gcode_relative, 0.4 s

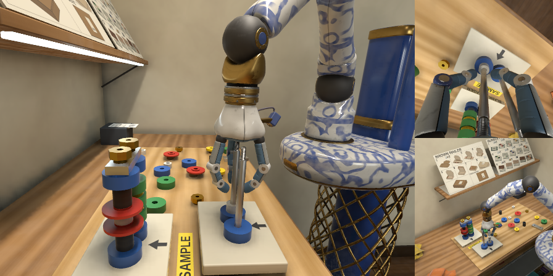R 509 221 107, 0 0 -100, 28 96 0, 30, tips 0 -23 146, 20 11 146, -20 11 146. Base. Camera 713 600 300, -35 -91 -25, -94 35 4

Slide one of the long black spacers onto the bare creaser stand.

G91 G1 X0.3 Y-0.3 Z8.7 A0.0 B0.0 C0.0 S34.6
M100 (index) 1.9 0.9 1.1
M100 (middle) -1.3 0.7 1.0
